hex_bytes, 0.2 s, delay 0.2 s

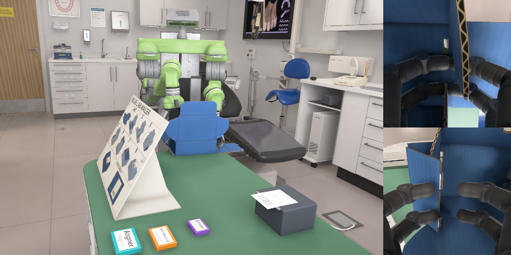R -60 370 1284, 8 100 -4, 94 -6 35, 23, tips 18 -20 131, 18 19 130, -18 19 130, -18 -19 130. L 104 473 1323, 0 100 -2, 97 1 25, 0, tips 18 8 128, 18 -4 128, -18 -7 129, -18 7 129. Base. Camera 1216, 1 27 96, 100 -3 0

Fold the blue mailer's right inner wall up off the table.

8AA88F8108E07524B4C70800800800800800800800800800800800800800800800800800800FFF800800800800800800800800800800800800800800800
